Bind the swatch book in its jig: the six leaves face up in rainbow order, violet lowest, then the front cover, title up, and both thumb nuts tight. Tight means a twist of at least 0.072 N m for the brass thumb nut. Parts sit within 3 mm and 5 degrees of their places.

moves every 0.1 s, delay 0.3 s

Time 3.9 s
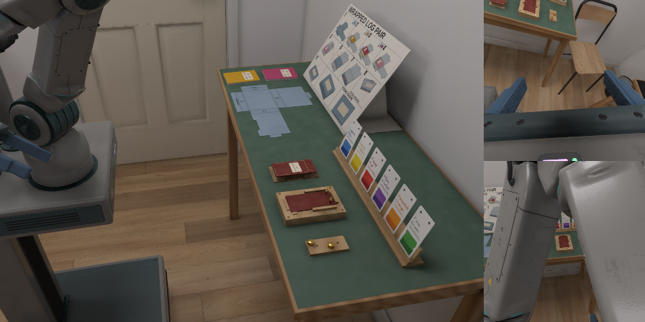C537 R409615393585552492516458410110e431543427

hold
B505500500
B518500500
B534500500
B544500500
B543500500
B532500500
B516500500
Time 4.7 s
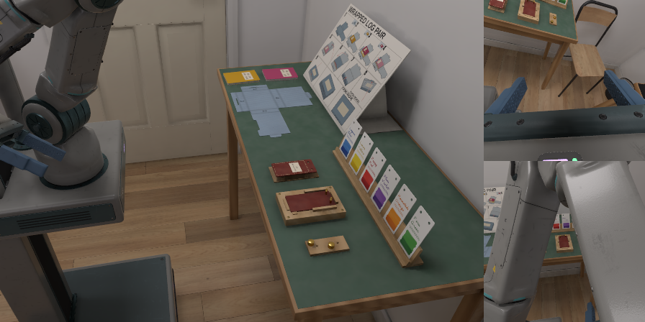C537 R418615394585551492516459410110e438543428

hold
hold
hold
hold
hold
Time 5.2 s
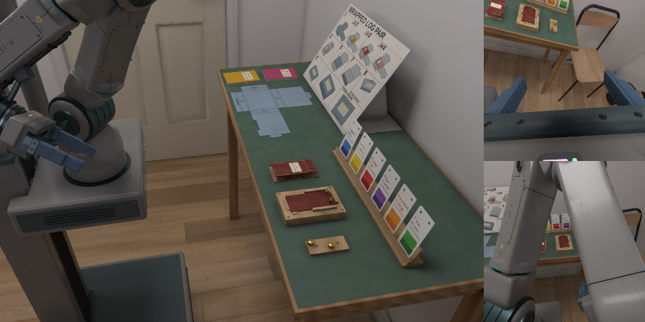C537 R429615397585552492516458410110e451543431

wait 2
R501500499499499500500
R501501498497498501500
R502501497495496502500
R503501496492495503500e506503501
R505502494490493503500e508504500
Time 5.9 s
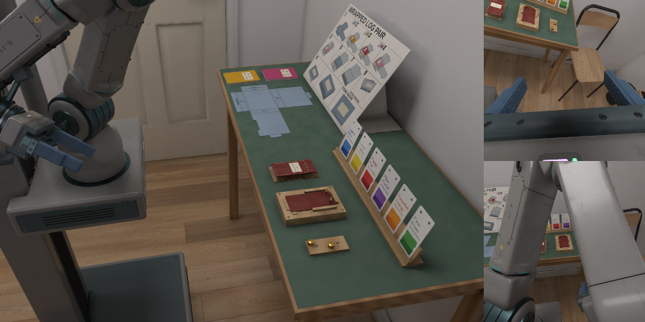C537 R429615397585552492516458411110e451543431

R506503493488492504500e508505501
R507503492486490504500e508504503
R508503491483488505500e509505503
R510504489482486506500e511506504
R512504488480485506500e512506505
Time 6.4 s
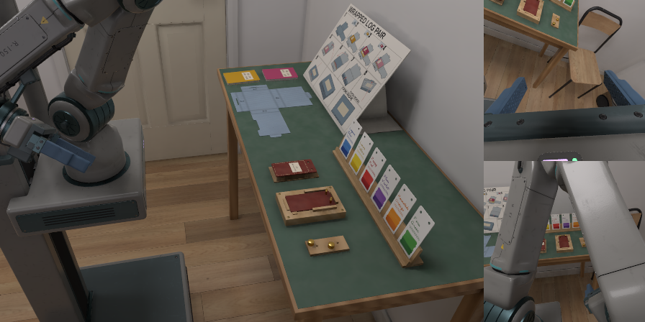C537 R431616394583555493528447420110e453545431

R514504488478483506500e513507506
R515505487476481506500e513508506
R518505485474479507500e514509507
R520505485473477507500e515509508
R523505486472475507500e516510509
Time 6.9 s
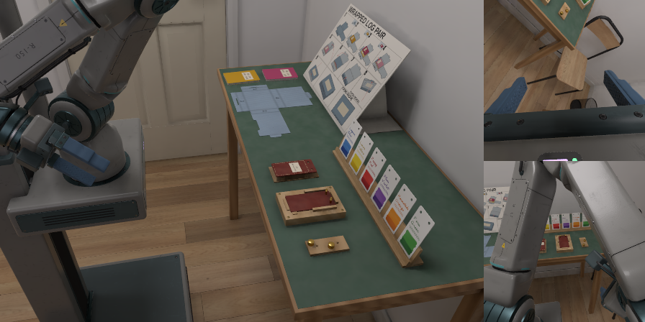C537 R435617389580560494548430448110e459547434

R525505486471474506500e516511511
R528505486469473506500e516512512
R530505487468471506500e517512513
R533506487467469506500e517513514
R536506489467468506500e516514515
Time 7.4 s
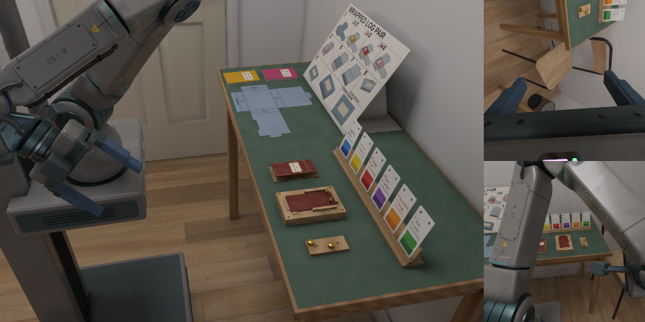C537 R447620381574567495567428515110e467553438

R538506490467467505500e516514517
R541506493466466505500e515514518
R543507494466465504500e515515519
R546507498466464504500e515515520
R547507500466463503500e514516521
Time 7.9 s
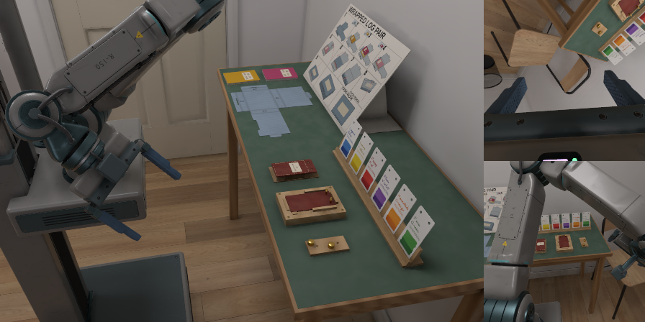C537 R462623375569572495549458577110e475559445

R548508503465463503500e513516522
R549509506466463502500e512517523
R551509509466463501500
R551510512467464501500
R550510516467464500500
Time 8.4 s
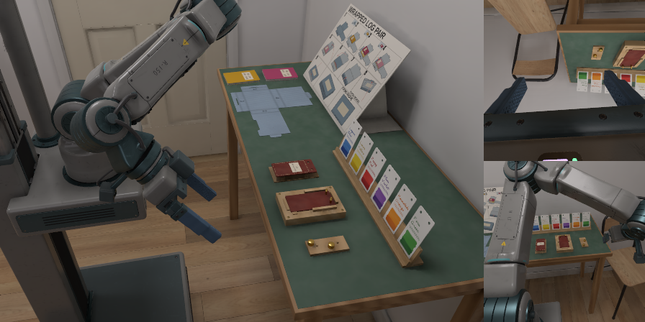C537 R485627373567574495489517598110e483567456

R550510519467464499500
R549511521468465499500
R547511524469466499500e505517524
R545511527470467498500e503515524
R543512528471468497500e502515523
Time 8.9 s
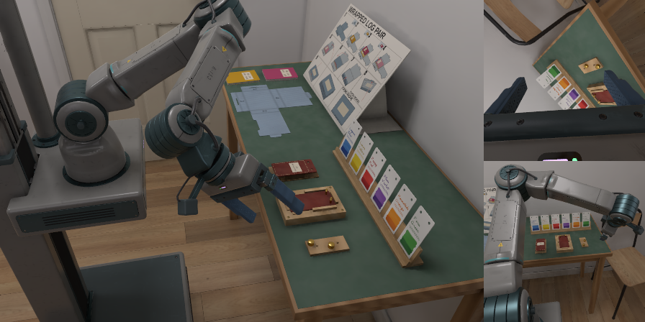C537 R514633380569572496434565538110e487576468

R541513530472470497500e501516522
R539513531474471496500e500515522
R536512532475472496500e500515521
R533512532476474496500e499515520
R531512532477475496500e499514519
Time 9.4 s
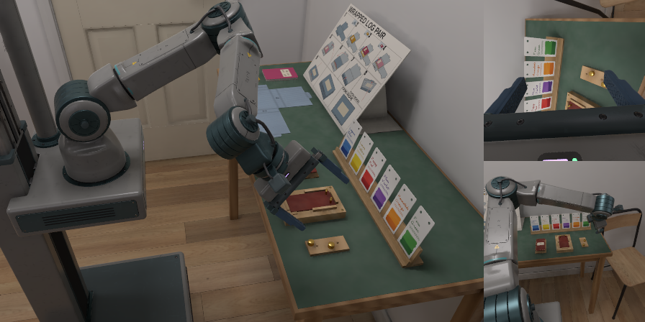C537 R537639393572569500437566460110e489585480

R528512531479477496500e498513518
R525512530480479495500e498512516
R522511529482480495500e497511516
R519510528484482496500e497511514
R517509524485484496500e497510513
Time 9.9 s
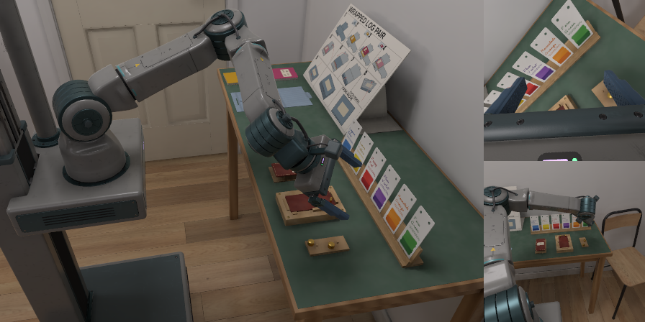C537 R554645409575566506471542414110e489593490

R515509523487486496500e497508512
R512508521489488496500e497506510
R510507518490490497500e497506509
R508505514492491497500e498506507
R507504511494493498500e499505505
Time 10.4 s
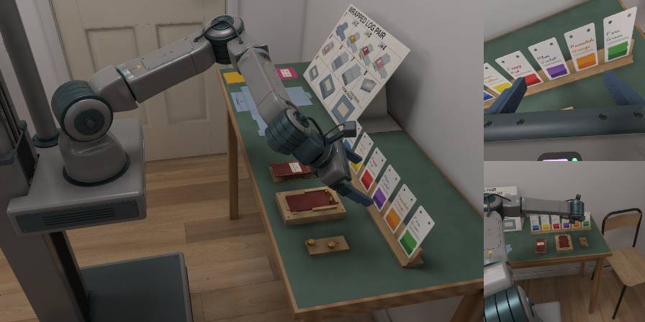C537 R564651423577563511502515401110e487598497

R505503508496495499500e499503504
R503502506497497499500e499502503
R501501503
hold
hold
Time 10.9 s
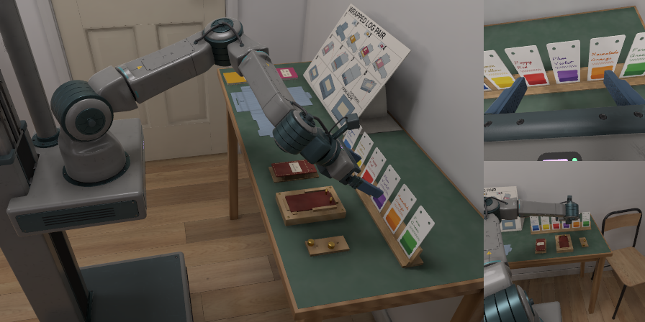C537 R568653430577562514517501401110e487601500

R503504500500500501460
R506508499500500501460
R510513499499500502461
R511514498499501502500
R512515499
